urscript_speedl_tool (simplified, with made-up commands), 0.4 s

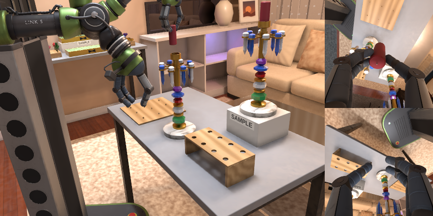R -94 269 708, 7 99 16, -90 0 43, 27, tips 0 -23 146, 12 21 147, -12 21 146. L 33 125 1162, -4 100 -3, 76 5 65, 22, tips 0 20 145, 12 -18 146, -12 -20 147. Base. Camera 538, -3 39 92, 100 7 0

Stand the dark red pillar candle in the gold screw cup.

right: speedl(in_tool([0.000, 0.000, 0.000, 0.00, 0.00, 0.00]), a=5)
right: rq_move(201)
right: set_thumb([0.000, 0.000, 0.000])
right: set_index([0.000, 0.000, 0.000])
right: set_middle([0.000, 0.000, 0.000])
left: speedl(in_tool([-0.174, -0.129, 0.004, -0.01, 0.00, 0.18]), a=5)
left: rq_move(241)
left: set_thumb([0.000, 0.000, 0.000])
left: set_index([0.000, 0.000, 0.000])
left: set_middle([0.000, 0.000, 0.000])
set_base([0.000, 0.000, 0.000])
